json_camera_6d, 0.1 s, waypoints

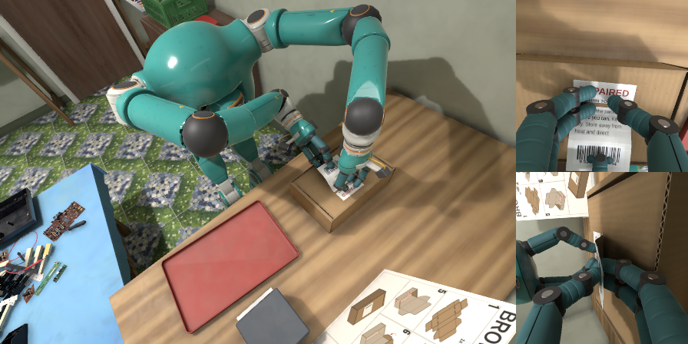R 196 -20 704, 60 79 -14, -11 26 96, 0, tips 0 -7 145, 12 5 145, -12 4 146. L 244 32 675, 17 59 79, -78 57 -26, 12, tips 0 15 145, 12 -14 146, -12 -14 146. Base. Camera 1523, -16 -56 -81
{"right": {"position": [0.196, -0.020, 0.704], "rotation": [-0.795, 0.556, -0.242, -0.111, 0.259, 0.960], "gripper": 0.000, "thumb": [0.000, -0.007, 0.145], "index": [0.012, 0.005, 0.145], "middle": [-0.012, 0.004, 0.146]}, "left": {"position": [0.244, 0.032, 0.675], "rotation": [0.598, 0.574, -0.559, -0.783, 0.567, -0.256], "gripper": 0.012, "thumb": [0.000, 0.015, 0.145], "index": [0.012, -0.014, 0.146], "middle": [-0.012, -0.014, 0.146]}, "base": [0.000, 0.000, 0.000]}

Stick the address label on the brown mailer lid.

{"right": {"position": [0.196, -0.020, 0.703], "rotation": [-0.792, 0.562, -0.241, -0.109, 0.257, 0.960], "gripper": 0.000, "thumb": [0.000, 0.015, 0.131], "index": [0.012, -0.010, 0.137], "middle": [-0.012, -0.016, 0.135]}, "left": {"position": [0.245, 0.035, 0.681], "rotation": [0.597, 0.575, -0.559, -0.785, 0.564, -0.258], "gripper": 0.013, "thumb": [0.000, 0.016, 0.146], "index": [0.012, -0.014, 0.147], "middle": [-0.012, -0.015, 0.147]}, "base": [0.001, 0.000, 0.000]}
